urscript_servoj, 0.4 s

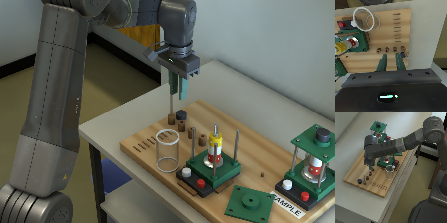R joints -24 37 75 0 68 24, 577 161 183, 0 0 -100, -1 100 0, 24. Torso joints 457. Base. Camera -182 -663 946, 53 60 -59, 75 -66 0
servoj([-0.4246, 0.6527, 1.3042, -0.0053, 1.1841, 0.4198])
rq_move(200)
set_torso([0.457])
set_base([0.000, 0.000, 0.0000])

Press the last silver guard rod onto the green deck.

servoj([-0.4903, 0.7627, 1.1696, -0.0025, 1.2033, 0.4839])
set_base([0.000, 0.000, 0.0001])
